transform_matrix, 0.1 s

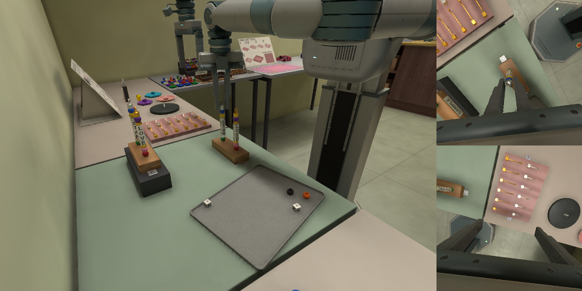R 459 -422 254, 0 0 -100, 0 -100 0, 128. L 519 -153 163, 0 0 -100, -85 52 0, 21. Base. Camera 970 408 400, -53 -70 -47, -78 62 -4
right matrix: 1.000 -0.001 -0.001 0.459 -0.001 -1.000 0.002 -0.422 -0.001 -0.002 -1.000 0.254; gripper: 0.128
left matrix: -0.525 -0.851 0.000 0.519 -0.851 0.525 -0.001 -0.153 0.000 -0.001 -1.000 0.163; gripper: 0.021
base: 0.000 0.000 0.000

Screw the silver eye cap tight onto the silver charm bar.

left matrix: -0.527 -0.850 0.000 0.519 -0.850 0.527 -0.001 -0.152 0.001 0.000 -1.000 0.164; gripper: 0.008
